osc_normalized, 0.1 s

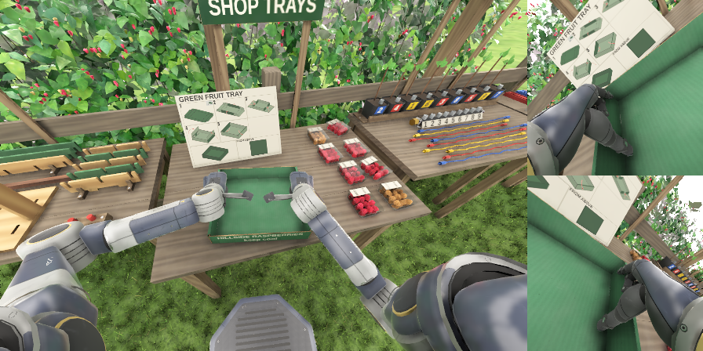R 500 -164 38, 30 -9 -95, 94 -16 31, 71, tips 15 -12 123, 15 105 124, 6 43 76, -10 40 65, -22 39 59. L 525 106 37, 29 6 -95, -96 -2 -29, 71, tips 14 12 123, 15 -105 124, 6 -43 76, -10 -40 65, -22 -39 60. Base. Head -6 49. Camera 107 -7 580, 66 -7 -75, -10 -100 0

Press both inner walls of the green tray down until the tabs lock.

[0.001, 0.009, 0.011, 0.013, -0.016, 0.009, -0.49, 0.000, 0.000, 0.000, 0.000, 0.000, 0.000, 0.000, 0.000, 0.000, 0.000, 0.000, 0.000, 0.000, 0.000, 0.000, 0.004, -0.015, 0.015, -0.024, -0.032, -0.021, -0.50, 0.000, 0.000, 0.000, 0.000, 0.000, 0.000, 0.000, 0.000, 0.000, 0.000, 0.000, 0.000, 0.000, 0.000, 0.000, 0.000, 0.000, 0.000, 0.000, 0.000]
